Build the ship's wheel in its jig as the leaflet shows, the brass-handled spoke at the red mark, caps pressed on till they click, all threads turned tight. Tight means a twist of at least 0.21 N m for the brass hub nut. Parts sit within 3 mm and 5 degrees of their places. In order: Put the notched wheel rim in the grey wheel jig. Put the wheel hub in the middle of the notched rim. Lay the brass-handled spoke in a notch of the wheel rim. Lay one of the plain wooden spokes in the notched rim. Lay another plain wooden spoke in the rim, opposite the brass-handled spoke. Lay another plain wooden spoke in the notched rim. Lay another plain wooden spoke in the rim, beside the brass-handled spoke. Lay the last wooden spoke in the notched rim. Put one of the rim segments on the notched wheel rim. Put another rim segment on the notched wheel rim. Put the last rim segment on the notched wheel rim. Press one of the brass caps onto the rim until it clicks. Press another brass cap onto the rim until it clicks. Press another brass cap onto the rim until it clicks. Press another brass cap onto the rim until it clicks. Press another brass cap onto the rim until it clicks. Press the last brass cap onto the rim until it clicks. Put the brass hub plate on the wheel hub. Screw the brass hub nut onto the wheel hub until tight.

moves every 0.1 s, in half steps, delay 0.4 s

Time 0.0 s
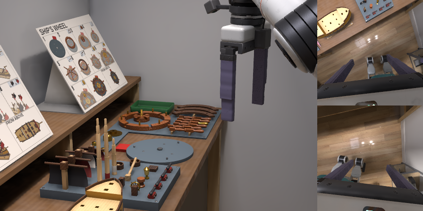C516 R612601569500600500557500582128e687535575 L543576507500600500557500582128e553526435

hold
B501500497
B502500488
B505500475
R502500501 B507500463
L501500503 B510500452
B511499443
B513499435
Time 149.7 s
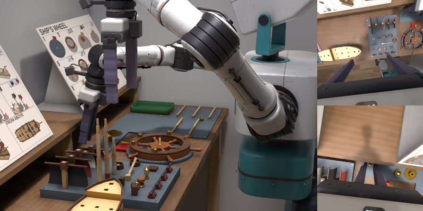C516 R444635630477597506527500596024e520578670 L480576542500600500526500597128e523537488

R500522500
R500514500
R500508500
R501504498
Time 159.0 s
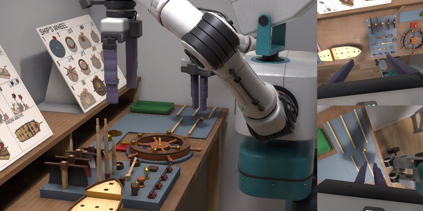C516 R538630701501600500560499420024e607585725 L480576542500600500526500597128e523537488

R500512504502500501500
hold
R498502499
hold
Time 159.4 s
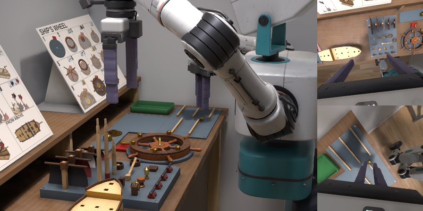C516 R541634711500600499549499413024e612586724 L480576542500600500526500597128e523537488

R500502500
hold
hold
R503510499
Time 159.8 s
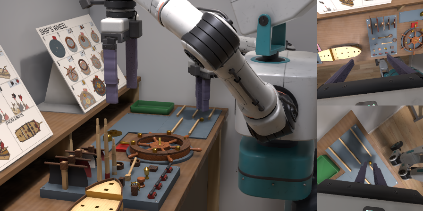C516 R540635711500600500549500413024e612586724 L480576542500600500526500597128e523537488

R503520499
R502528501
R502532501
R500528500
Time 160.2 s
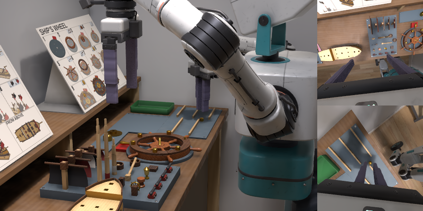C516 R541635711500600500549500413024e612586724 L480576542500600500526500597128e523537488

R500522500
R500516500
R500510500
hold
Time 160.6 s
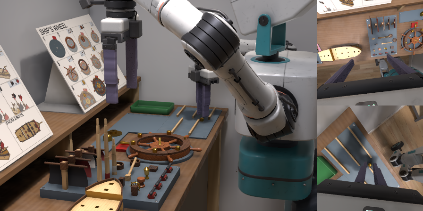C516 R541642711500600500549500413024e614587724 L480576542500600500526500597128e523537488

hold
R500500500500500500476
hold
hold
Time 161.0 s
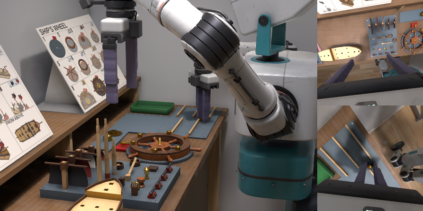C516 R541645711500600500549500413024e614587723 L480576542500600500526500597128e523537488

hold
hold
hold
hold
hold
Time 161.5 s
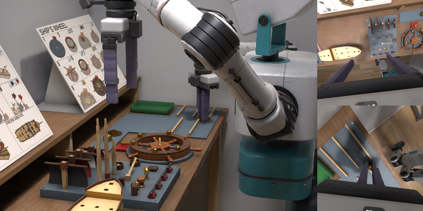C516 R541645711500600500549500413014e615587723 L480576542500600500526500597128e523537488

R500480500
R499458497
R493440480
R486432458
R480446425
R472470398e427478508
R468488384e417472507
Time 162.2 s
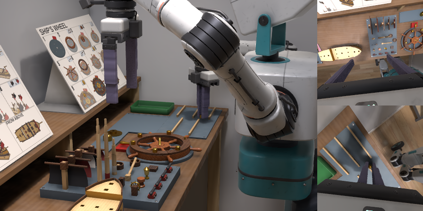C516 R541639710500600500549500413014e612586724 L480576542500600500526500597128e523537488

R467496381
R467502381
R467502381
R466502379
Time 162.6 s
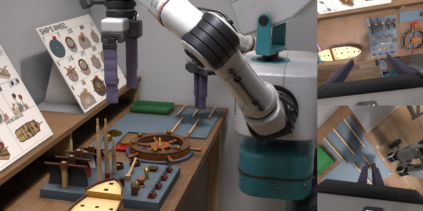C516 R536629693500600501549501413014e597582726 L480576542500600500526500597128e523537488

R467504381e385470460
R470508392e398472453
R475512409e416482454
R483518436
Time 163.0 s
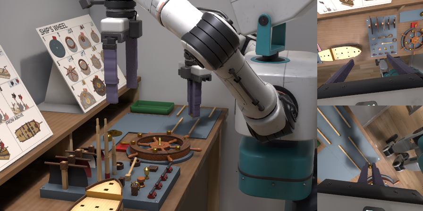C516 R528629667500600501549501413014e572576722 L480576542500600500526500597128e523537488

R489522462
R493520483
R498514495
R500508500
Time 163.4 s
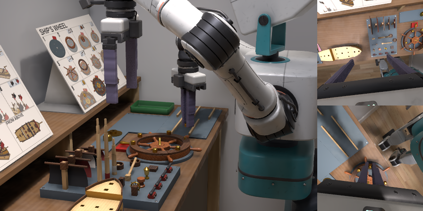C516 R523630646500600501549501413014e553571712 L480576542500600500526500597128e523537488

R499504502
hold
hold
hold
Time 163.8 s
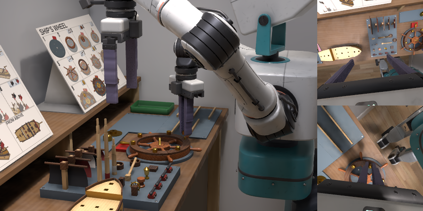C516 R522634642500600500549500413014e551573711 L480576542500600500526500597128e523537488

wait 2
R501504498
R503508499
R502508501
R500508500
R500508500
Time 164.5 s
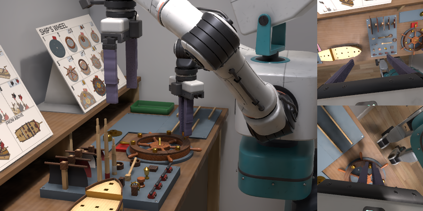C516 R521634643500600500549500413014e551573711 L480576542500600500526500597128e523537488

R500508500
R500506500
R500506500
R500506500
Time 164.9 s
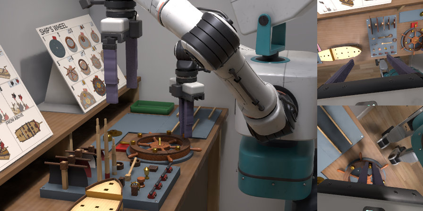C516 R522636642500600500549500413014e551574712 L480576542500600500526500597128e523537488

hold
hold
R500508500
R500512500
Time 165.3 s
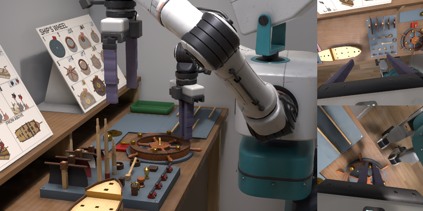C516 R522638642500600500549500413014e551575712 L480576542500600500526500597128e523537488

R500514500
R500516500
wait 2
R500506500
R500496500
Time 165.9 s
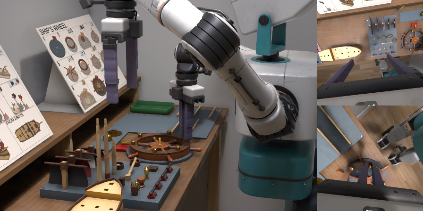C516 R522638642499600500549500413014e551575712 L480576542500600500526500597128e523537488

hold
R500496500
hold
hold
hold
